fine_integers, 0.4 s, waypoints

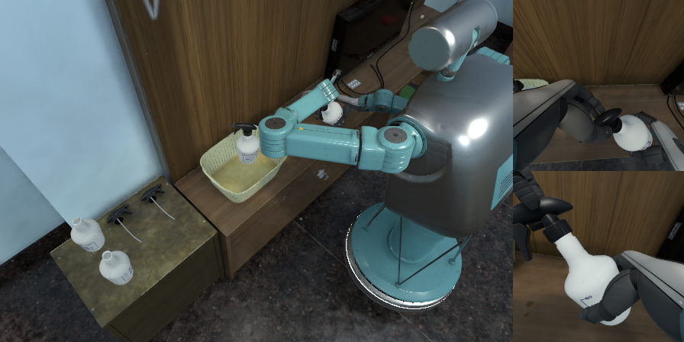R 535 -60 89, 24 50 -83, 96 -26 11, 62, tips 15 7 124, 20 84 125, 4 85 125. L 543 31 214, -9 -63 -77, -89 -30 35, 27, tips 15 -26 124, 21 -68 125, 4 -68 126. Base. Camera -46 901 1225, 42 -39 -82, -67 -74 1
53498,-5993,8924,-21862,-17243,-7512,6197,1492,707,12439,2038,8358,12499,378,8450,12508,54323,3149,21425,20977,-13360,3761,2728,1480,-2554,12405,2110,-6776,12540,395,-6787,12551,0,0,0

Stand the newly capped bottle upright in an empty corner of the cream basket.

53420,-5969,8926,-21338,-17391,-7039,4694,1716,4418,11836,2000,6056,12201,423,7082,12257,54343,2823,21094,19122,-16234,4879,1454,1489,-3036,12409,2110,-5987,12547,396,-5815,12559,-20,21,2
